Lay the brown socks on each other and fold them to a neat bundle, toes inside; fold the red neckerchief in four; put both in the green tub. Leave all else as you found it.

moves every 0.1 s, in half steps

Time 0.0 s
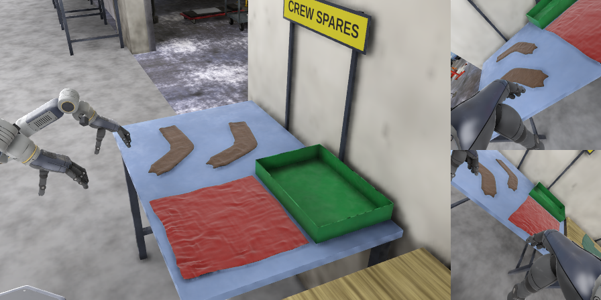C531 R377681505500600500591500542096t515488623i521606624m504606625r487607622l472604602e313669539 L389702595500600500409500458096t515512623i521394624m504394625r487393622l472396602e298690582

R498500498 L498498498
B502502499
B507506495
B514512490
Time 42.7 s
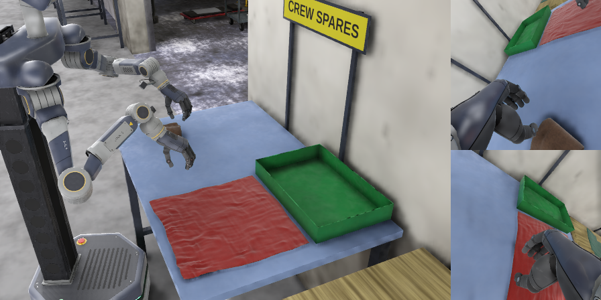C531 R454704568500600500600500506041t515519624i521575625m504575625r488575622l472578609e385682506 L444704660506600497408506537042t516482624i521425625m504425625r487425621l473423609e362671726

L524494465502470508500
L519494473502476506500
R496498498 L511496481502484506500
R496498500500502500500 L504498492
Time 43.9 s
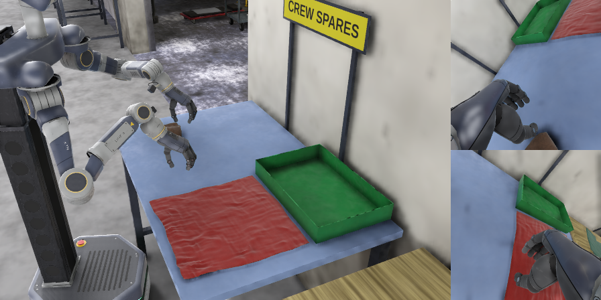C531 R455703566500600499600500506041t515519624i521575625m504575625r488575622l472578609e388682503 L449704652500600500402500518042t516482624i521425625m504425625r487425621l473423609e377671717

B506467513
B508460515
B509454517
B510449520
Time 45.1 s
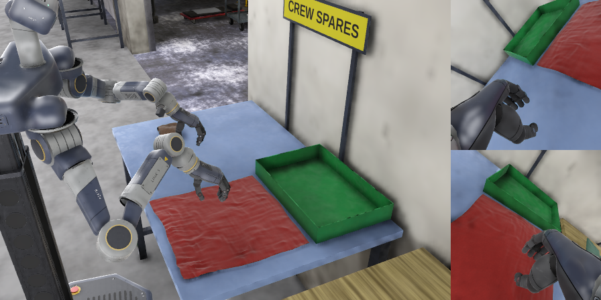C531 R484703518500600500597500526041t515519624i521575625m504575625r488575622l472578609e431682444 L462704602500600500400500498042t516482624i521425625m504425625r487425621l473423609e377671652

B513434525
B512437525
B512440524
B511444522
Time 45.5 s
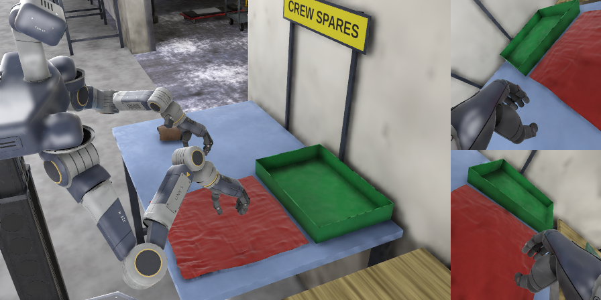C531 R498704502500600500594500533041t515519624i521575625m504575625r488575622l472578609e450682424 L469703584500600500400500490042t516482624i521425625m504425625r487425621l473423609e381671627

B510449520
B509454517
B507460515
B506466513
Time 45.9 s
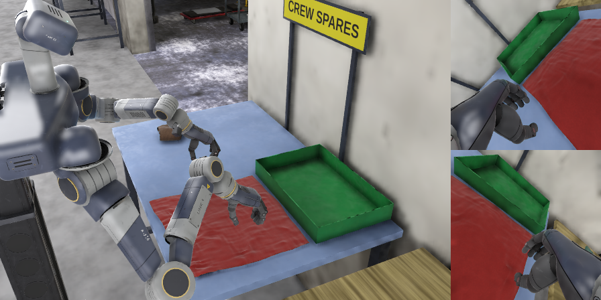C531 R509704491500600500592500538041t515519624i521575625m504575625r488575622l472578609e465682411 L476704571500600500401500485042t516482624i521425625m504425625r487425621l473423609e385671609

B505473511
B503481508
B502488505
hold
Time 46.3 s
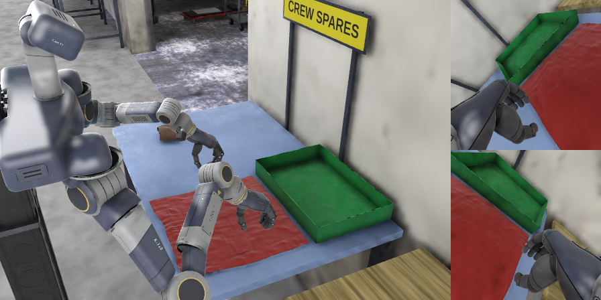C531 R514704486500600500591500541041t515519624i521575625m504575625r488575622l472578609e473682405 L478704565500600500402500482042t516482624i521425625m504425625r487425621l473423609e387671602

hold
hold
R496522496 L500522500500492500500 B500499500
R496550490500502500500 L504550496500484500500
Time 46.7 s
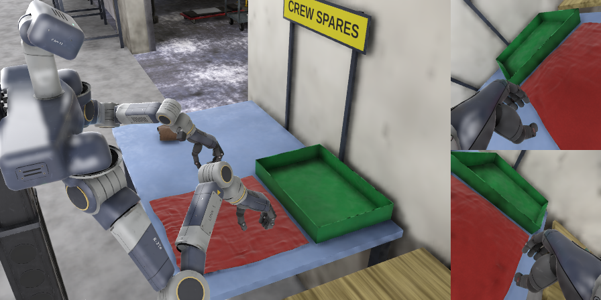C531 R514705487500600500591500541041t515519624i521575625m504575625r488575622l472578609e471683404 L478706566500600500402500480042t516482624i521425625m504425625r487425621l473423609e387673601

R497574486500504500500 L506572492500478500500
R497586486500504500500e449532488 L506584494500474500500e501546468
R496578492e458524490 L504580498500480498500e497538472
R496562496500502498500e468518495 L502564498500490498500
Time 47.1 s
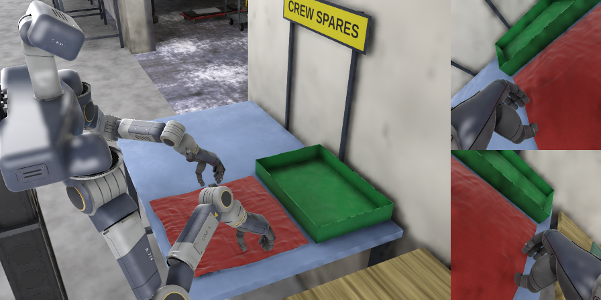C531 R513721484500600500592501538041t515519624i521575625m504575625r488575622l472578609e461690402 L480721564500600500406500465042t516482624i521425625m504425625r487425621l473423609e387682594

R496546498 L500546500500496500500
R498532498 L498530500
R498516500 L498516498
hold
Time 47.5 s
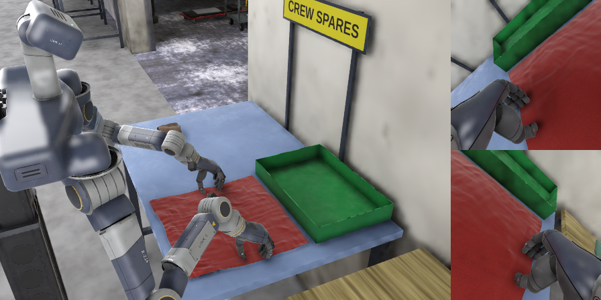C531 R513729484501600500593499538041t515520624i521575625m504575625r488575622l472578609e458692402 L480729564501600500407501462041t515481624i521424625m504425625r487425621l473423609e386685592

Lr500503500l500502500
Rt501499501 Lt500496500i500503500m500501500r500505500l500505500
Rt501503500i500496500m500496500r500495500l500496500 L498510500t501491499i500505499m500502500
Rt500504500i500495500r500494500l500495500 Lt501484498i500508499m500504500r500503500
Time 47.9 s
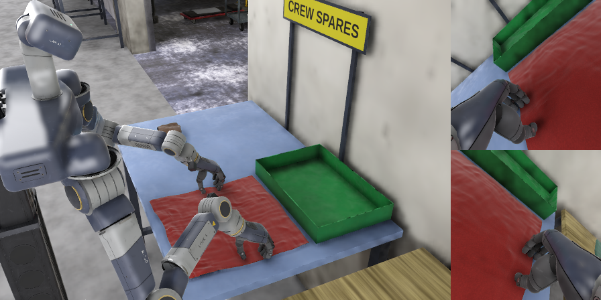C531 R513729484501600500593500538040t515519624i521575625m504575625r488574622l472577609e458692402 L480729564501600500407501462038t515480624i521426625m504426625r487429621l473427609e386685592

Rm500496500 Lt501483497i500509499m500505500r500502500l500502500
Ri500495500m500496500r500494500l500495500 Lt501486497i500508499m500505499r500503500l500503500
R500512498500500500500t501504500i500495500m500496500r500494500l500495500 Lt501490498i500508499m500505500r500505500l500505500
Ri500495500m500496500r500494500l500495500 Li500507499m500505500r500505500l500505500
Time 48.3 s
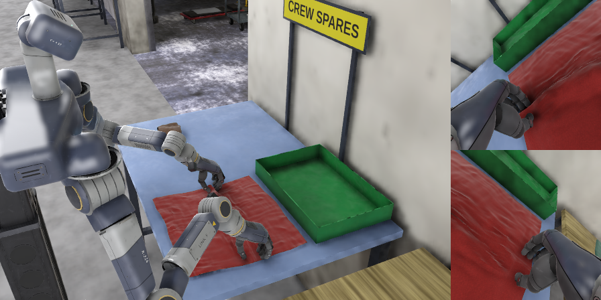C531 R513729484501600500593499538035t514520624i521569625m504569625r488566622l472570609e458692402 L480729565501600500407501462013t516462621i521435624m504433624r487432621l473430609e386685592

Rt501500500i500495500m500496500r500494500l500495500 Lt500496499r500504500l500504500
Ri500495500m500496500r500494500l500495500 Lt500496499i500505499m500503500r500504500l500504500
Ri500495500m500496500r500494499l500495500 Lt500496499i500504500m500502500r500504500l500504500
Ri500495500m500496500r500494499l500495500 Lm500502501
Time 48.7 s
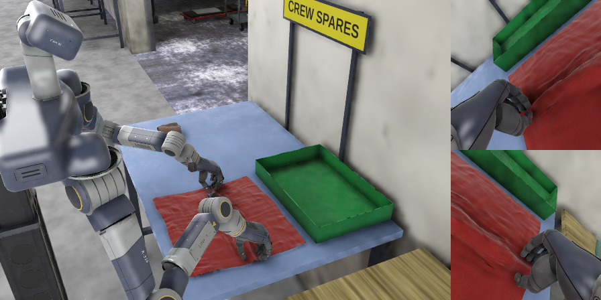C531 R513729484501600500593499538031t514519624i521565625m504564625r488559622l472564609e458692402 L480730565501600500407501462002t517457620i521441623m504438623r487438622l473436609e386685592

Ri500495500m500496500r500494500l500495500 Lt500497500i500503500m500502501r500503500l500503500
Ri500495500m500496500l500495500 Li500503500
Ri500494500m500496500r500495500l501494500 Lt500495499i500504500m500502501r500503500l500503500
Ri500494500m500496500r500494500l501494500 Lm500502500r500503500
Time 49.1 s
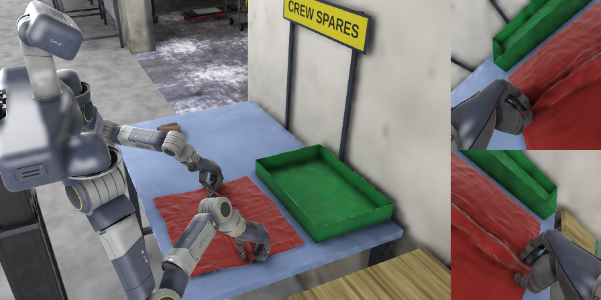C531 R513729484501600501593499538026t514519624i521559626m504560625r488553622l472558609e458692402 L480729565501600500407501462000t517457621i521442623m504441623r487441622l472439609e386685592

Ri500494499m500496500r500494500l500494500 Lt500494498i500505499m500502500r500503500l500503500
Ri500494499m500496500l500495500 Lt500493498i500506499m500503500r500503500l500503500
Ri500495500m500496500l500495500
Ri500496500m500496500 Lt500492497
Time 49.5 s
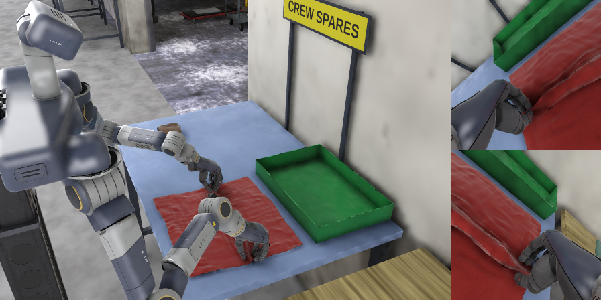C531 R513729484501600500593499538019t514519624i521552625m504555625r487547622l472551610e458692402 L480729565501600500407501462000t517457621i521443624m504443624r487444622l472442609e386685592

Ri500496500m500496501 Lt500491497i500507498m500503499r500502500l500502500
Ri500496499m500496500
Rm500496500
Rt501506500i499500500m500500501 Lt500490496m500503499r500501500
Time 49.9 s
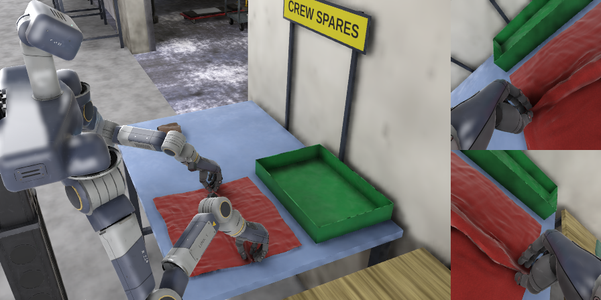C531 R513729484500600500593500538013t514520624i521547625m504549624r488547622l472549609e458692402 L480729565501600500407501462000t517457622i521443624m504443624r487446622l472444609e386685592

Rt501512499i500498499m500501500 Li499508497l500501500
Rt502520497i499494498m500499499
R500508498t502523495i499490496m500497498 L498506498
R500490502t502518496m500495499 L498490496
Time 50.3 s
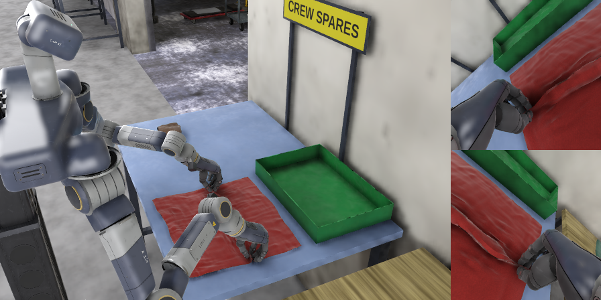C531 R513729484500600500593500538001t515531623i520546624m504548624r488547622l472549609e458692402 L480729565501600500407501462000t517457622i520443624m504444624r487446622l472445609e386685592

R498470504i499491496 L500468492
R496446504t501515496m501495499 L500444494
R496432500t502516495m501495498e532480501 L498432498e521474517
R496440500t502516495e532478501 L498440498e519476517
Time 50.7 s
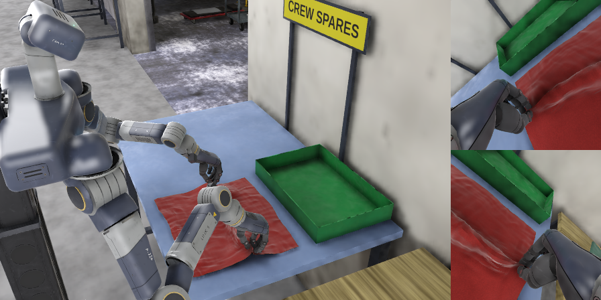C531 R513719485500600500593500538000t515532623i518546624m505546625r488547622l472549609e463689403 L481719564500600500407500462000t517457622i520443624m504444624r487446622l472445609e389682594

R498456500m500495498 L498458498e515482511
R498478500 L498478500
hold
hold
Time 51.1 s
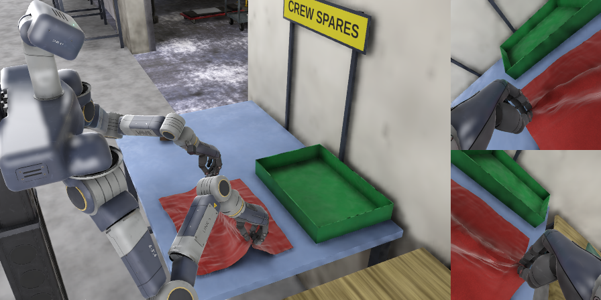C531 R513713485500600500593500538000t515532623i518546624m504545625r488547622l472549609e466687403 L480713564500600500407500462000t517457622i520443624m504444624r487446622l472445609e391679596

Rt502517495
hold
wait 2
L498500502
hold
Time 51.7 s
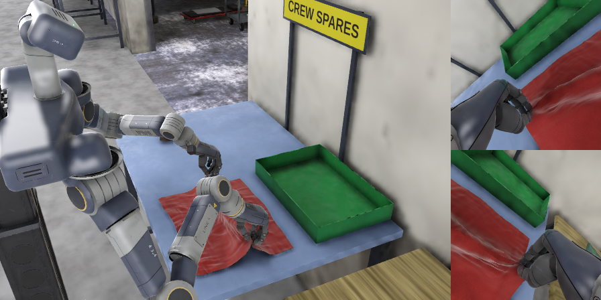C531 R513713485500600500593500538000t515533624i518547624m504546625r488547622l472549609e466687403 L480713564500600500407500462000t517457622i520443624m504444624r487446622l472445609e391679596

hold
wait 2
R502476500 L502476502
R508450502 L508452504
R520430507 L518432507
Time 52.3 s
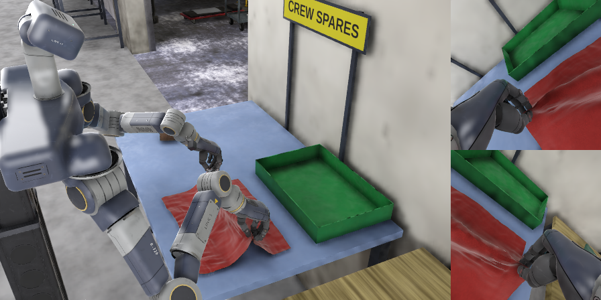C531 R514708485501600500593500538000t515533624i518547624m504546625r488547622l472549609e469685404 L481708565500600500407500462000t517457622i520443624m504444624r487447622l472445609e393677597

R533420513e565452523 L533418513e553454520
R551422520e569444529 L551422520e561446517
R565430527e566442535 L563430525e562446509
R569434531e558442539 L569434529e560448503
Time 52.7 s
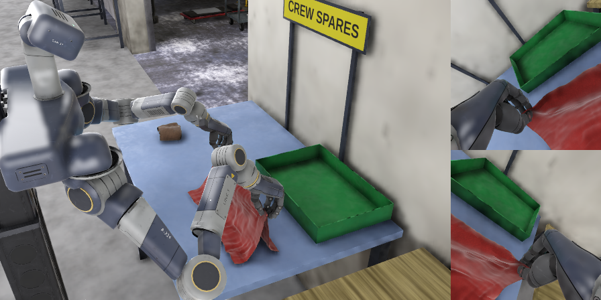C531 R523693488500600500593500538000t515533624i518547624m504546625r488547622l472549609e483674410 L490694568500600500407500462000t517457622i520443624m504444624r487447622l472445609e406666600

R569434529e550444540 L571434531e560448499
R569434527e544444540 L569436529e558450493
R561444525e536450538 L561444525e550456492
R525480511 L525478511
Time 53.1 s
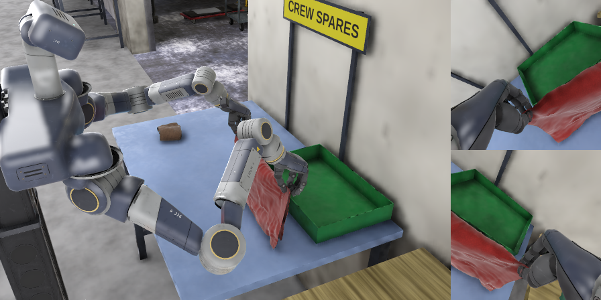C531 R539679495500600500593500538000t515533624i518547624m504546625r488547622l472549609e493661419 L506679575499600500407499463000t517457622i520443624m504444624r487447622l472445609e418655599

R486516493 L484516495
R461538482 L459538484
R449546478 L449548478
R445554476 L445554478
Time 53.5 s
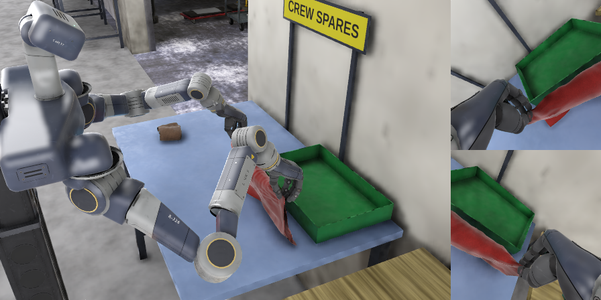C531 R536683494500600500593500538000t515533624i518547624m504546625r488547622l472549609e489668415 L503683573500600500407500462000t517457622i520443624m504444624r487447622l472445609e413661600

R441558477e459546468 L441558477e452542500
R439560475e453546468 L437560475e448542498
R437562473e445550468 L435562473e446544492
R435564473e439550471 L435562473e443546489
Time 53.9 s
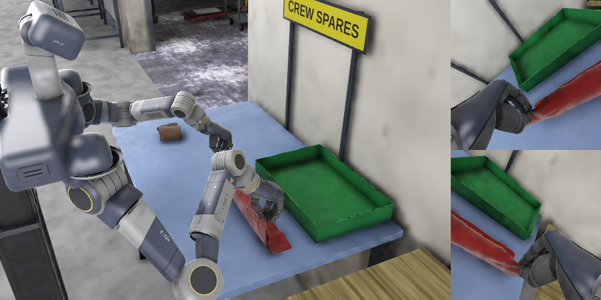C531 R521698488501600500593499538000t515533624i518547624m504546625r488547622l472549609e478679408 L488699567500600500407500462000t517457622i520443624m504444624r487447622l472445609e401671599

R435562473e433548471 L435562473e441544485
R435562473e427544471 L435562475e437542483
R435564473e423538471 L437562475e435538479
R435562473e421530470 L437562473e433532477
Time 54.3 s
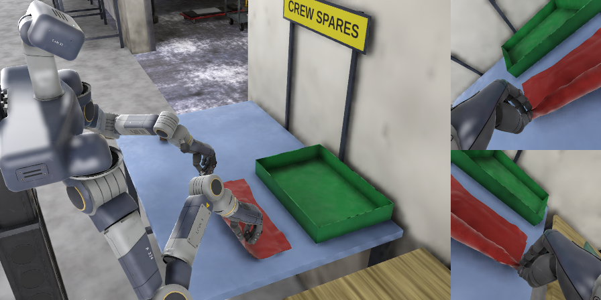C531 R507713482501600500593499538000t515533624i518547624m504546625r488547622l472549609e461689401 L474713562500600500407500462000t517457622i520443624m504444624r487447622l472445609e386681595

R437560475e424516467 L437562473e433524479
R443554479 L443554477e441514483
R451546480 L451544480e451506486
R459534484 L461534484e462502492
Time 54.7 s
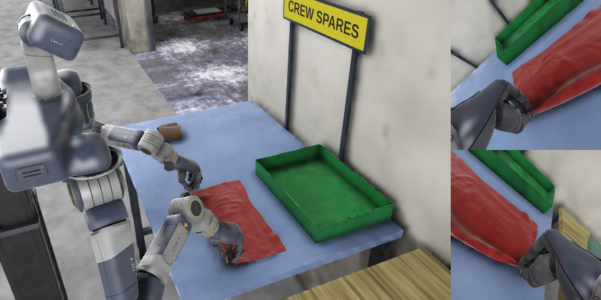C531 R495723478501600500593499538000t515533624i518547624m504546625r488547622l472549609e446690393 L463723557500600500407500462000t517457622i520443624m504444624r487447622l472445609e372685591

R467524487 L469524487e474498495
R482514493500500502500 L482512493
hold
hold
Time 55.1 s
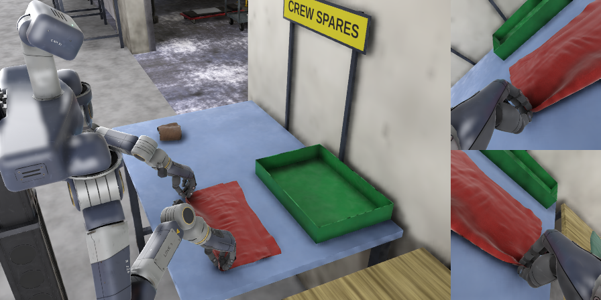C531 R490728475500600500593500538000t515533624i518547624m504546625r488547622l472549609e443689390 L458728555500600500407500462000t517457622i520443624m504444624r487447622l472445609e369684590

hold
hold
Rt502511497i503498499m500503499r499506500l499505501 Lt500497499i500503499m500499500r500496500l500496500
Rt501499500i502511502m500515501r499514501l498513501 Lt499510502i501494501m500491501r500490500l500488501
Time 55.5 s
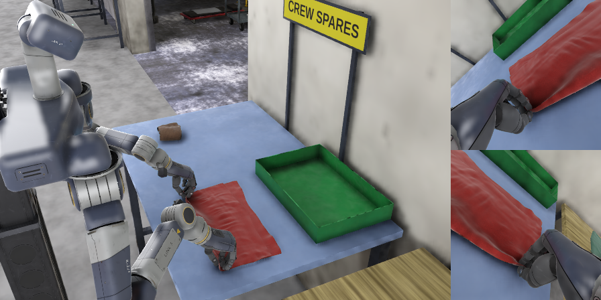C531 R490728475500600500593500538000t515533624i518547624m504546625r487548622l472550610e443689390 L458728555500600500407500462000t517457622i520443624m504444624r487446622l472445609e369684590

Rt500492501i502522502m500521502r500521500l499520500 Lt498519503i501488501m500487501r500486500l500484500
Rt500490501i501523502m500516500r500516500 Lt498520503i501487501m500488501r501490500l500489500
Ri501518500m500513500r501509499l501509499 Lt499513501i500492500r500491500l501492499
Rt500496500i501508498m500506499r501505500l502506499 Lt500505500
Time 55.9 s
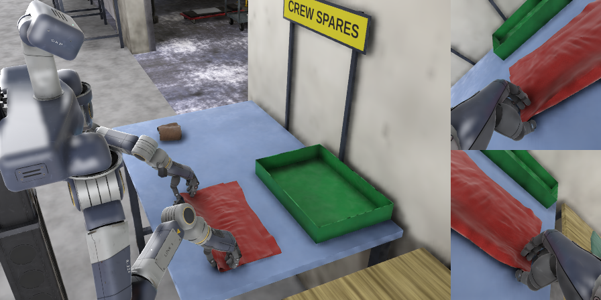C531 R490728475500600500593500538030t515524625i521569626m504568626r487568622l471569610e443689390 L458728555500600500407500462031t515476624i521430625m504430625r488431622l472429609e369684590

Ri500502499
Rl501503500
Rr500501500
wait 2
R498476498t500492500i500508500m500508500r500509500l500508500 L498478498t500505500i500495500m500495500r500495500l500495500
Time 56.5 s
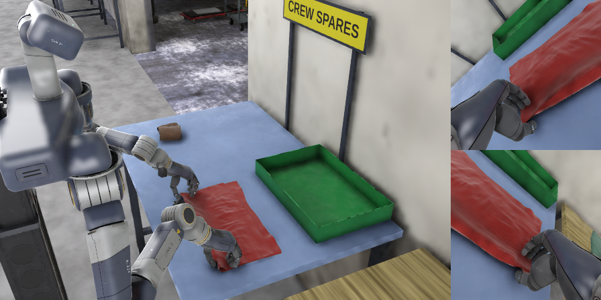C531 R490728475500600500593500538032t515523624i521570625m504570625r488570622l473573609e443689390 L458728555500600500407500462032t515477624i521430625m504430625r487429622l473427609e369684590

R500454500500498500500t500490500i500510500m500510500r500510500l500509500 L498454500500502500500
R508444502500488500500l500509500 L500444500500512500500
R514444505500476500500 L504444502500522500500
R518450507500470500500 L504450502500530500500
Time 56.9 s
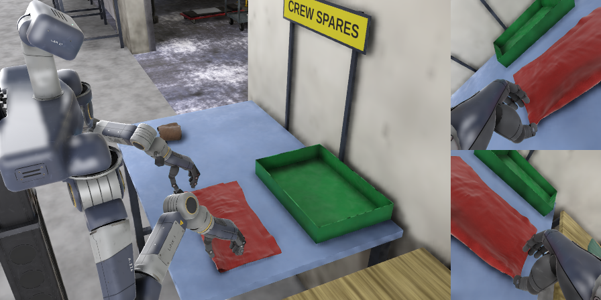C531 R492717476500600500589500546051t515514624i521580625m504580625r488580622l473583609e448687391 L458717555500600500404500471041t515481624i521425625m504425625r487424622l473422609e371681594

R520460509500468500500 L504460502500534500500
R520464507500468500500 L504464502500532500500
R518466507500470498500 L504466502500530500500
R514472505500476498500 L504472502500524498500
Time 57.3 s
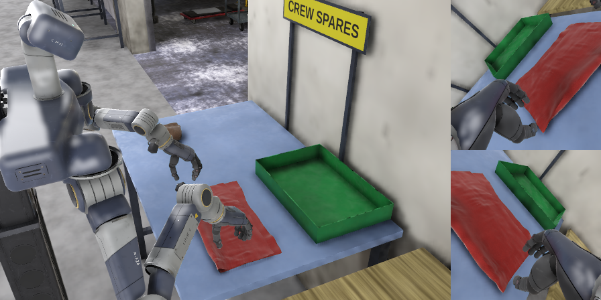C531 R497708478500600500575500566051t515514624i521580625m504580625r488580622l473583609e457681388 L460708555500600500400500495041t515482624i521425625m504425625r487424622l473422609e371672600

R510480504502482500500 L502482502500516498500
R504490502 L500490500500508500500
R500496500500498500500
hold
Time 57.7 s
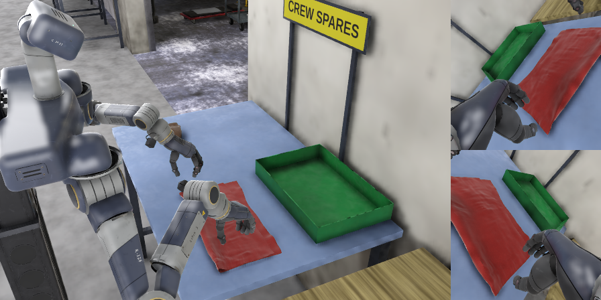C531 R498706479500600500569500572051t515514624i521580625m504580625r488580622l473583609e459678388 L460706556500600500400500503041t515482624i521425625m504425625r487424622l473422609e371669602

hold
R500504510500494500500 L502504490500508500500
R503506524500484500500 L505506480500516500500e512492507
R506508536500476500500 L511508473500522500500e522490509
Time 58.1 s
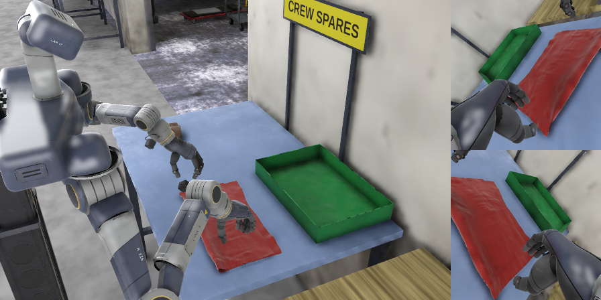C531 R499706481500600500565500576051t515514624i521580625m504580625r488580622l473583609e461677389 L461707554500600500400500509041t515482624i521425625m504425625r487424622l473422609e372668602

R508510544500472500500 L512510465500528500500e528492509
R508512548500470500500 L514512461500532500500
R508512548502468498500 L514512461500532498500
R508510548502468498500 L514512461500532498500
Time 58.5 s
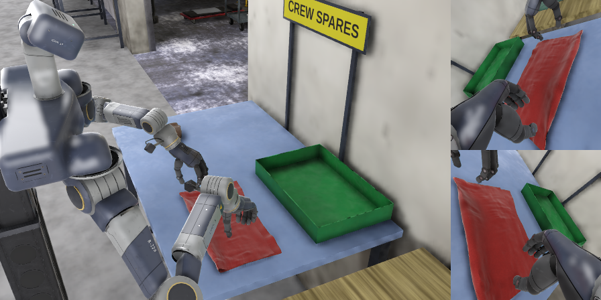C531 R501709490500600499548501588051t515514624i521580625m504580625r488580622l473583609e470675395 L464709547500600500404500529041t515482624i521425625m504425625r487424622l473422609e379666604

R506510548500468500500 L512510461500532500500
R506512548500468500500 L512510463500530500500
R508512548502468500500 L514512463500530500500
R508512548502468500500 L514512461500532500500
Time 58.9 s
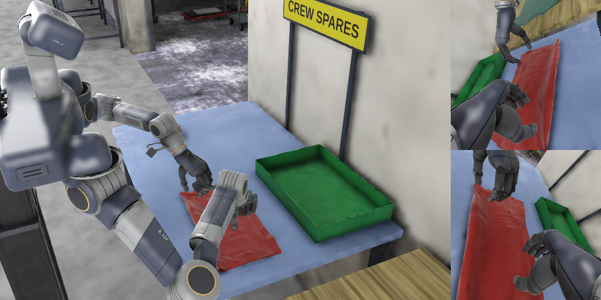C531 R503712503500600500522500598051t515514624i521580625m504580625r488580622l473583609e479673403 L468712537500600500416500554041t515482624i521425625m504425625r487424622l473422609e389665604

R508512548500468500500 L514510461498532498500
R508510546500470500500e536486548 L514510461498532498500
R506510548500470500500e532486551 L514512461500532500500e552492494
R508512548502468498500e526492555 L514512461500530500500e552492492
